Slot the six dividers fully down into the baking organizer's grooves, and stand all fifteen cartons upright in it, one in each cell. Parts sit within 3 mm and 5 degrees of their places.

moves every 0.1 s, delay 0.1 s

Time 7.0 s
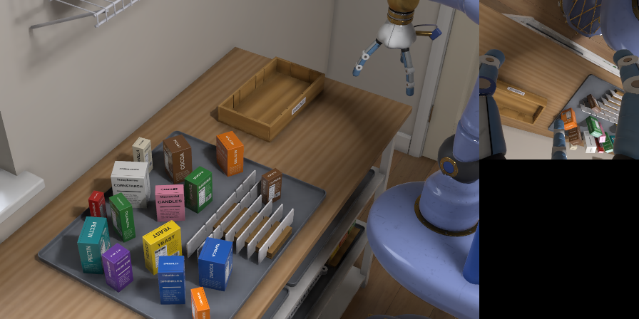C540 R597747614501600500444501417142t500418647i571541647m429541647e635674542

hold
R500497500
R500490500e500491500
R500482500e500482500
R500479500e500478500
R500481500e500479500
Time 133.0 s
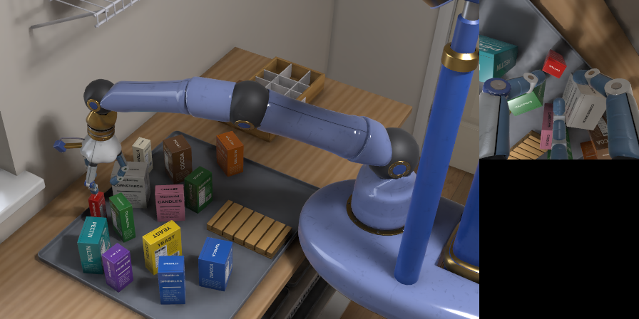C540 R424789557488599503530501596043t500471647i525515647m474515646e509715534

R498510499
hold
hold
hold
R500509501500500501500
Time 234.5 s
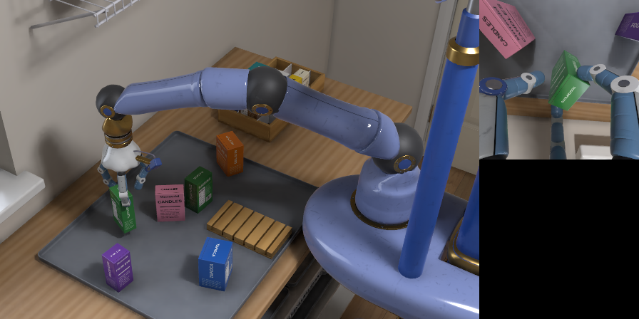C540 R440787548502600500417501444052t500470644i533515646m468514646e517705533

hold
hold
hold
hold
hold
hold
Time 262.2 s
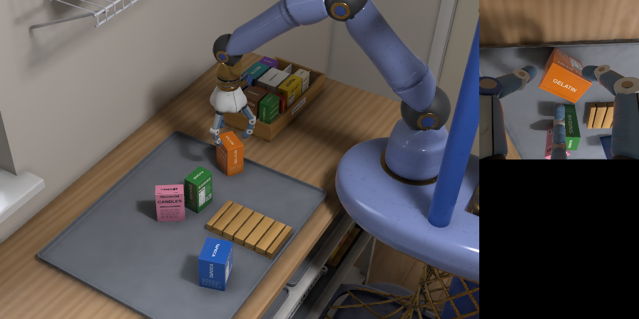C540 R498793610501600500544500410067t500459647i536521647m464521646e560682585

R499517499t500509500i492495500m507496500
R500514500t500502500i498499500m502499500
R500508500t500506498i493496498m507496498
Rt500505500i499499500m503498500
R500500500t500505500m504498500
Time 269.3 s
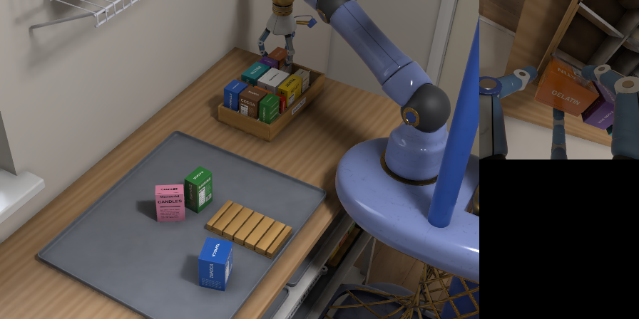C540 R537799713501600498444499417067t500459647i536520646m464520646e565716640

R500489500
R500479498t500503500i498499500m502499500
R497474492t500505500i496498500m504498500
R491474483t500505500
R484481469t500505500i496498500m504498500
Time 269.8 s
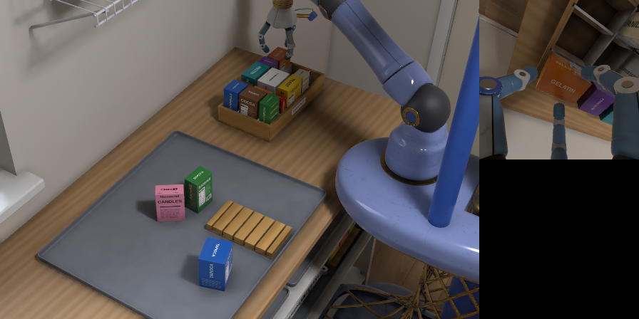C540 R537792712501600499444499417063t500461647i535520646m465520646e566712639

R479488457500499500500t500504500i496498500m504498500e487471466
R477494452500498500500t500501500i499500500m501499500e486474463
R476497451t500504499i494497499m505497499
R476499452499499499500t500501500i499499500m501499500
R476500452499499499500t500502500i497498500m503498500
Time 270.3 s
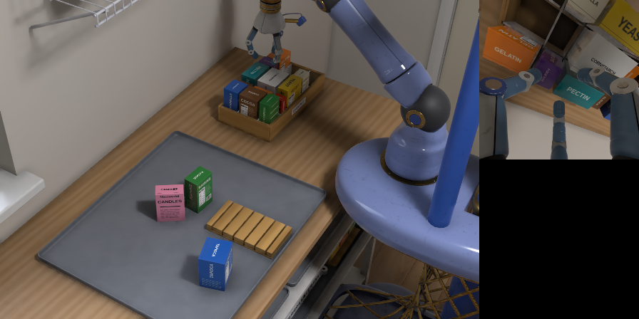C540 R525786690500600499446500416053t500466646i530517646m470517646e560697621

R475500451499499500500t500499501i501500501m500500501
R475500451499498500500
R476501452e494491471
R476501452500499500500e493493471
R476501452500499500500e495494473
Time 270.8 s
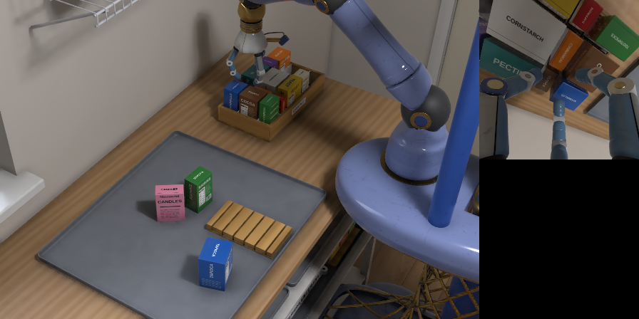C540 R512786663501600499448500415051t500466647i529516647m471516647e557690605

R476501452500498500500e496496475
R476501452e496497476
R475500452499499500500e495499477
R475500451499499500500
R476501452499498500500
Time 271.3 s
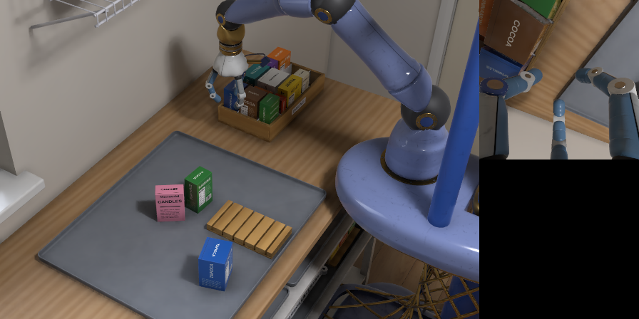C540 R500786639501600500450500413051t500466647i529516647m471516647e555687590

R476501452
R476500452500499500500
R475500451500499500500e493507477
R475501452500498500500e492509477
R476501452e491510479
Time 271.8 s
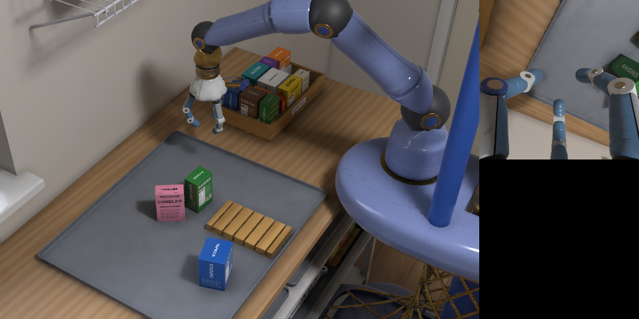C540 R485787610501600500452500412051t500466647i529516647m471516647e551689578

R476501452e492512480
R476501452500498501500e491514481
R476501452e490516482
R475502452e488519482
R475504452499499500500e487523483
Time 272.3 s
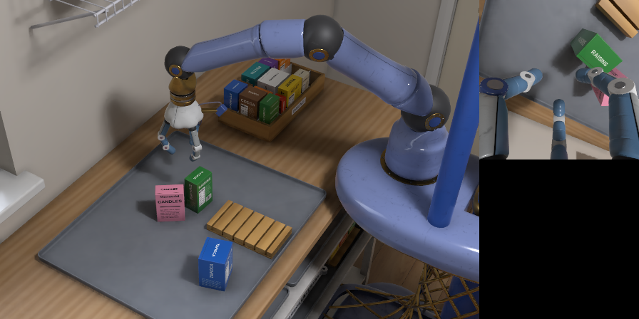C540 R471787583501600500455501411051t500466647i529516647m471516647e546697567

R477507454499498500500
R480509460
R486511472500499501500
R492511484
R496507493
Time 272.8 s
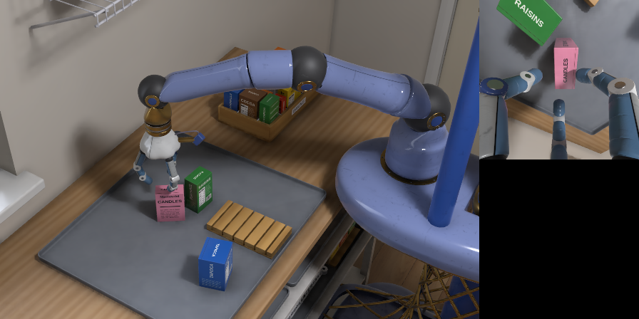C540 R460792561502600500456501410051t500466647i529516647m471516647e539710560

hold
hold
hold
R500507501
R500515502499501500500t500504500i497499500m503498500
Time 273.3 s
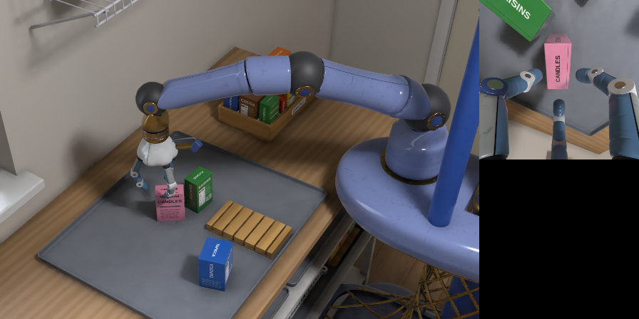C540 R459793559501600500457500410051t500466647i529516647m471516647e538712559

R500517501t500510500i492496500m508496500
R500514500500500501500t500503499i497498499m503498499
R500508500t500506498i492495497m508496497
Rt500501500i496498500m504498500
Rt500499501i501501501
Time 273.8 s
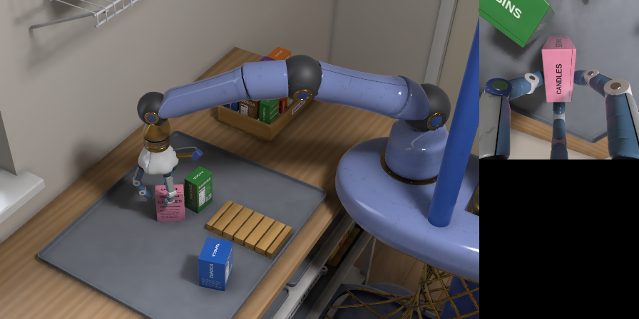C540 R459801559500600499456500410038t500473646i523513646m477513646e537714559

Rt500499500i501500500m499500501
Rt500504498i496497498m502499498
R501499500t500509497i490494496m507496496
R501493500t500511497i488493496m510494496
R500485500i489492496
R500481500t500507498i492492497m505497499
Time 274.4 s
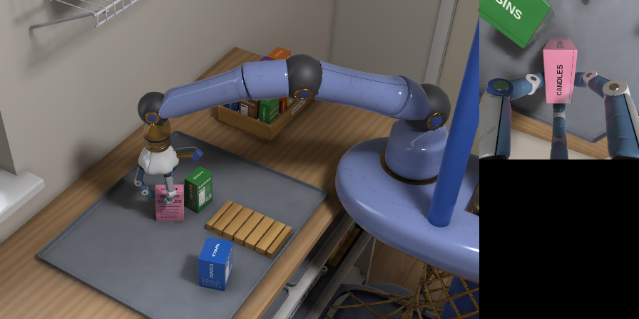C540 R459800559500600499456500410031t500475646i521514646m483510644e538714559

R500481501t500506498i494493497m503498499
R500488500i493493496m505498498
Rt500508497i491492496m506497497
Rt500509497i490491495m507496497
hold
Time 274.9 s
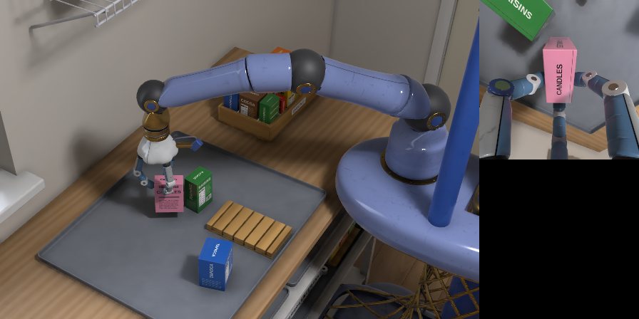C540 R459793560500600499456500410031t500475646i521514646m483510645e539711560

R501497500
R501489500m506497497
R500478500
R500466500
R501460501
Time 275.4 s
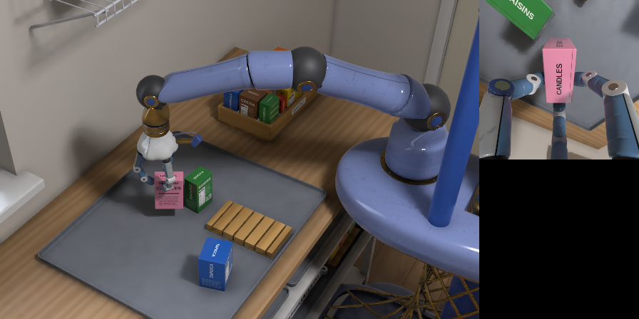C540 R459788559500600499456500410031t500475647i521513646m483510645e539709560

R505463506500503500500
R510472513500506499500e510484502
R519482525500511499500e515476502
R526490535500515500500e521469505
R530494541499518500500e522470508
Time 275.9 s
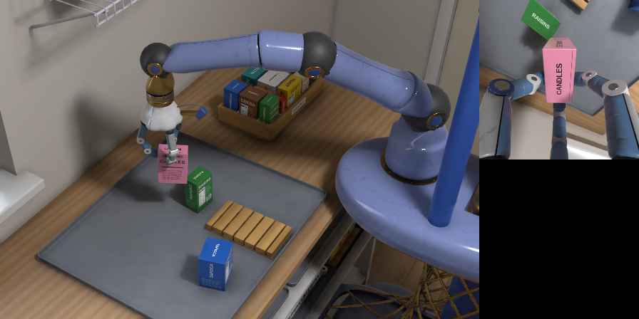C540 R463771565500600500448500415031t500475647i521513646m483510645e545700562

R530496542500519499500
R530497542500519499500i491490495
R531498542500519499500
R531499542500519499500
R530500541500518499500
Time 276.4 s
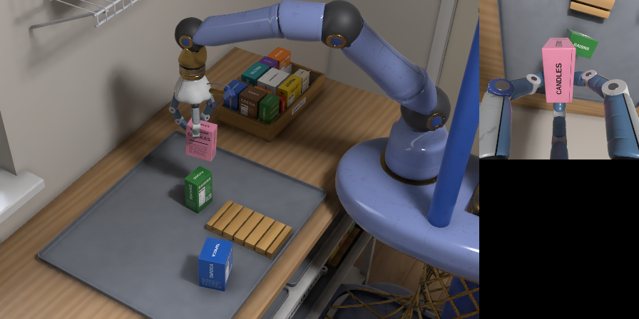C540 R480769588500600498422499438031t500475647i522513646m483510644e556685567

R530500541500518499500e513489508
R531499541500518499500
R531499541500519499500
R530499541500519499500
R530499541500518499500
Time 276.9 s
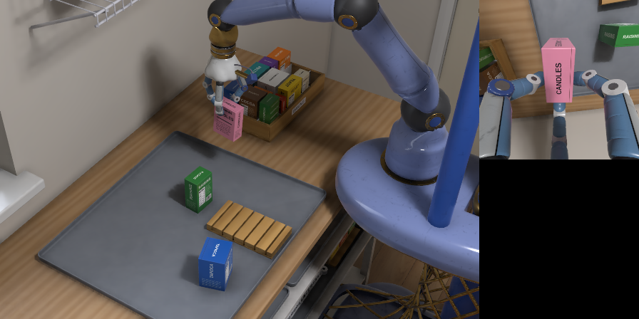C540 R496769611499600498405499469031t500475647i522513646m484510644e564679573

R530499541501518499500
R530500541500519499500e503497510
R530500541500519500500e501499510
R530499541500518500500
R530499541500518499500m505497498
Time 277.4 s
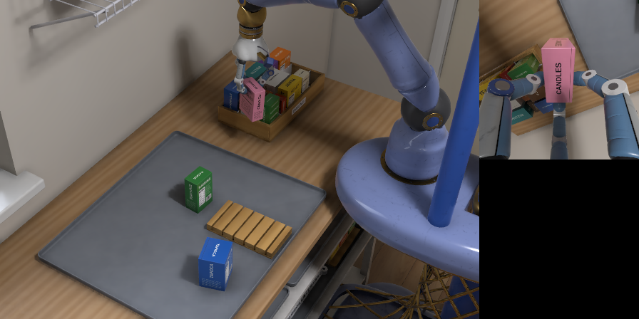C540 R513769633499600498400499504031t500474647i522513646m484510644e567676580

R530499541500519499500
R530499541500519499500
R530499541500518499500
R530499541501518500500e494507518
R530499541501519500500
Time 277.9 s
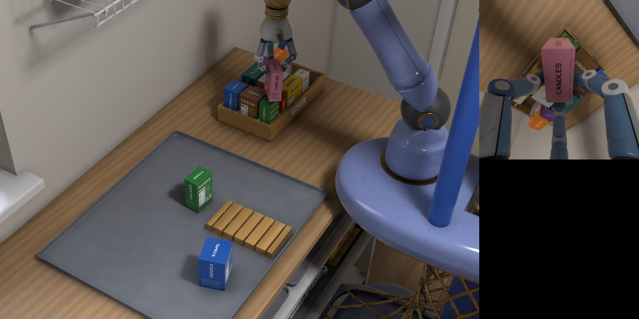C540 R530769656500600497408501539031t500474647i522513646m483510644e566678590

R530499541500519499500
R530499542500518499500t500510496i490491495m504497498
R530500541500518500500
R530500540501518500500e497514528
R530501541501518500500e497516530
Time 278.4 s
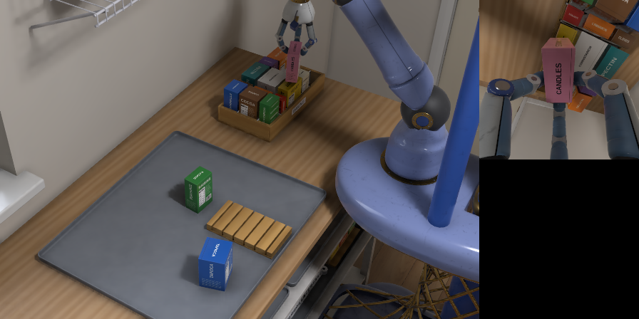C540 R545769677500600497425501566031t500475647i522513646m483510644e564683604

R528502539500518500500e500516531
R525504535500516500500e502516529
R519507526501511500500
R512507516501507500500
R506504507501504500500
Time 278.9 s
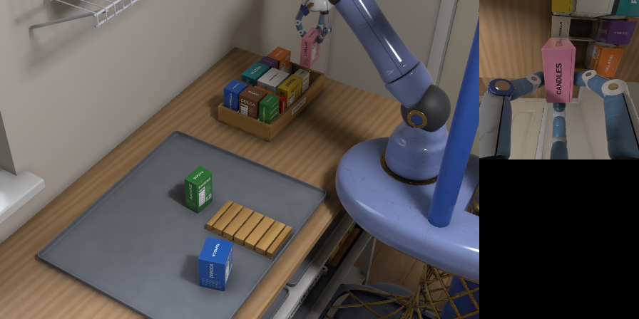C540 R560771698499600497450502587031t500475647i522513646m483510644e564692620

hold
hold
hold
R500501500499501500500t501509496m503497499
R500503500498502500500
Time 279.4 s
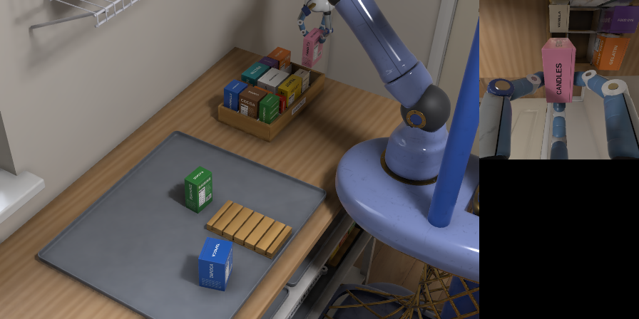C540 R562773700499600498454501589031t500475647i522513646m483510644e564693621

R501508500
R501514500499501500500
R500520500
R500524500
R500521500
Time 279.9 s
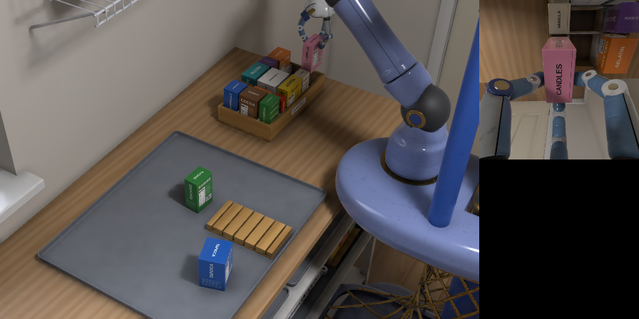C540 R562779700499600496456503590031t500475646i521513646m483510645e564696623

R500515500
R500508500
hold
hold
hold
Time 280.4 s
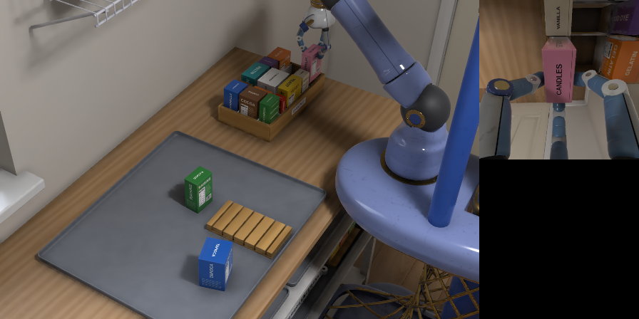C540 R562786700499600496456503590031t500475646i521513646m483510645e563698625

R500500500501499500500
R500502500502498500500
R500507500
R500512500
R500518500e494509503
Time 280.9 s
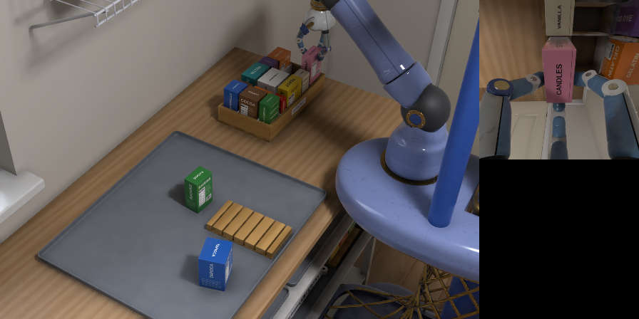C540 R562788700499600497454502589031t500475646i521513646m483510645e562698624

R500522500t500507498i493492496m503498499
R500522500t500502499i497497499m501499500
R501518501t500499500i501500500m499500500
R501510500t500499500i501501500m499501500
R500502500501500500500t500499500i502501500m498501500
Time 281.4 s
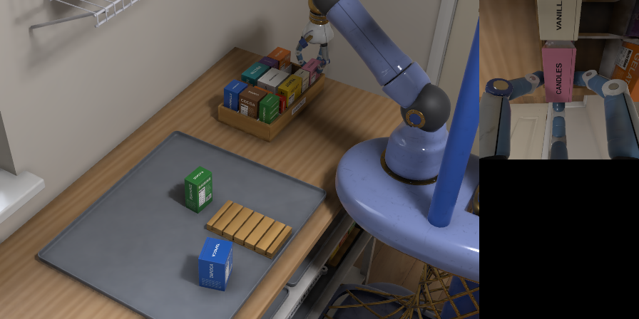C540 R562799700499600497454502589033t500473647i522514647m482510645e560703627

Rt500498500i502501500m498502500
Rt500494500i505502500m493504501
Rt500493500i506503500m491505501
Rt500496500m492505501
hold
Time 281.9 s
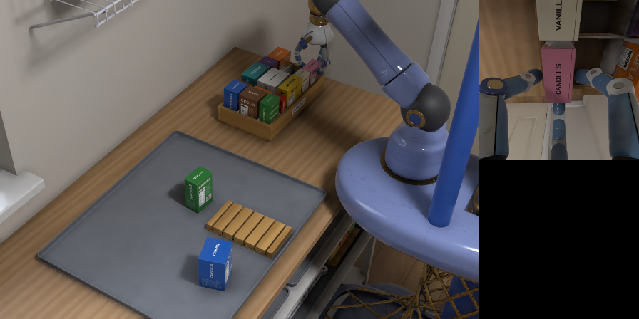C540 R562799700499600498454501589045t500467647i527516647m476514646e560703627

Rm497502500
R500498500
R500489500
R500478498t500497500i502501500m497501500
R497474490500499500500t500492500i507504500m493504500
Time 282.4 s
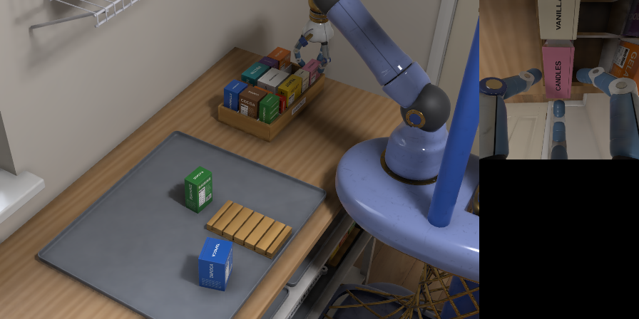C540 R562796700499600498454501589053t500466647i530517647m470517646e560702626

R493475480500498499500t500487500i512506500m488507500
R488482465500496498500t500484500i515508500m486508500e495480467
R484489453499494498500i511506500e494479460
R483494448499493498500e496479458
R483498448498493498500e499481459
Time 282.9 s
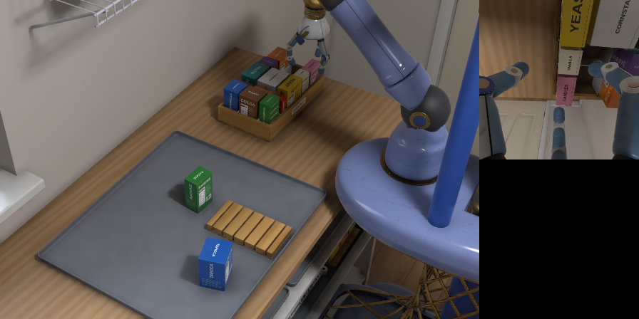C540 R556786683501600499448501585088t500447647i545526647m455526646e560691611

R482500447498494498500e501484461
R482501447498494498500e503485461
R482501447498493498500
R483501447498493497500
R483501447499493497500
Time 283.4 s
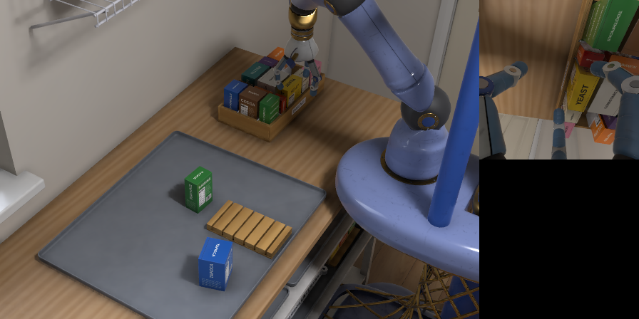C540 R548786657504600498439504579090t500447647i546526647m454526646e561681590

R482501447498493498500
R482501447498493498500e509494469
R482501448498494498500e508496470
R483500448498494498500e510496473
R483500448498493498500e510497476
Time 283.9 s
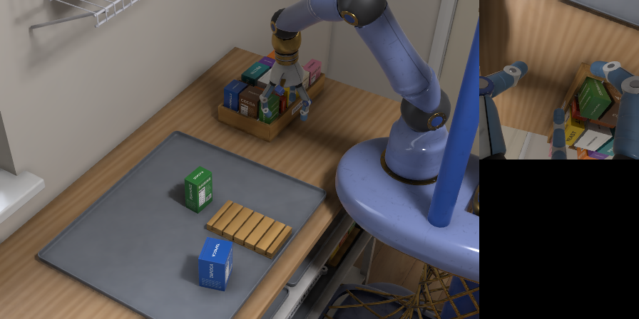C540 R537786625509600498429508569090t500447647i546526647m454526646e567677572

R483501448498493498500e509499477
R482501448498493498500e508500479
R482500448498493498500e507501480
R483500449498494499500e505502480
R483500448498494499500e503504481
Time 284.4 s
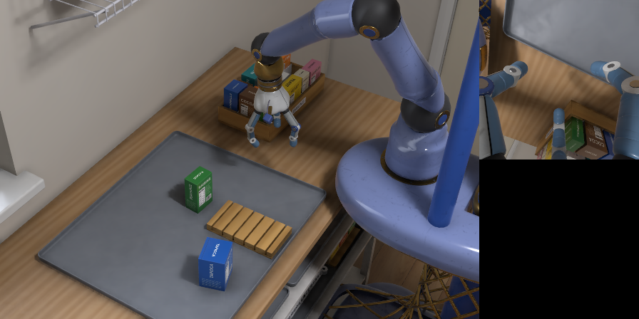C540 R527786597513599497420512559090t500447647i546526647m454526646e571676559

R482500448498493498500e502506482
R482500448497493498500e500508482
R482500449497494499500e499508482
R482501449498494499500e497509482
R482501448498493499500e496511482
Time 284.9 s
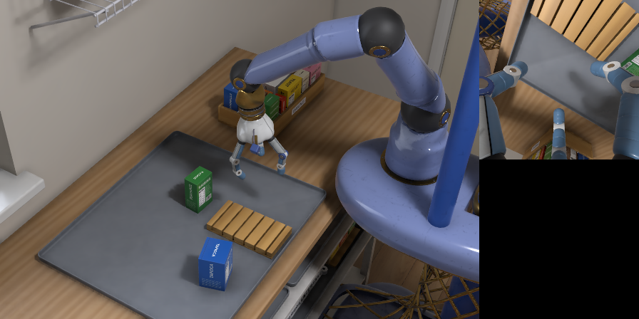C540 R519786571516599496415516550090t500447647i546526647m454526646e572680548

R482500448498493499500e495513483
R482500448497493499500e493515483
R482500449497494499500
R482501449498494499500
R482501448498493499500
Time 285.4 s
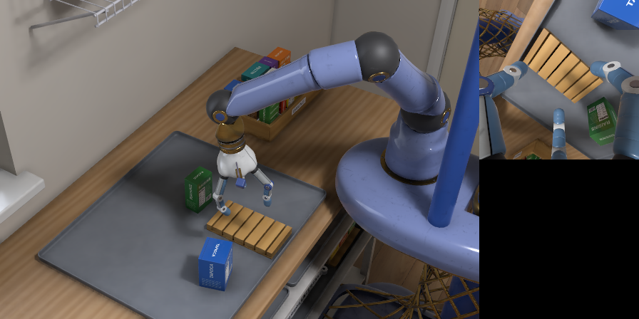C540 R508787539520598495409521537090t500447647i546526647m454526646e569687537

R482502449497493499500
R482505452497494499500e485526486
R484507457497495499500
R489509468498496499500
R493510482
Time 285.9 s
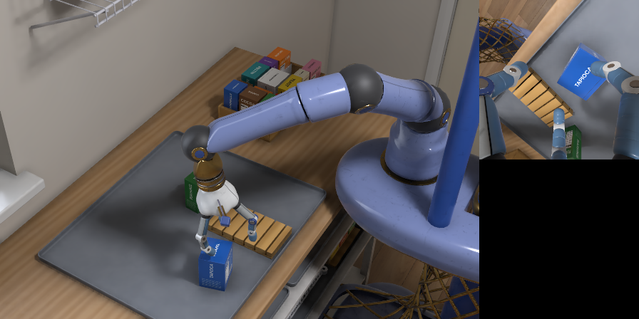C540 R500789514524597495407524526090t500447647i546526647m454526646e562701530

R496507493
R498502499499500501500
hold
hold
hold
